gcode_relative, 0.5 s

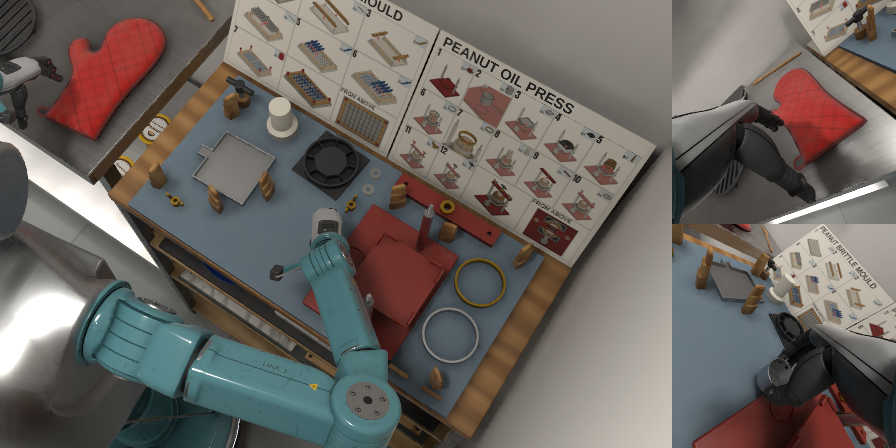R 386 -342 78, 2 2 -100, 93 36 2, 40, tips 15 18 124, 22 73 125, 4 73 125. L 415 282 121, 0 0 -100, -100 0 0, 96, tips 15 12 123, 21 -106 124, 4 -106 125. Base. Camera -57 -578 1387, 34 16 -92, 42 -91 -1

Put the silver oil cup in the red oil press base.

T1 G91 G1 X9.4 Y-36.4 Z-5.7 A0.3 B0.1 C-13.0 S25.1
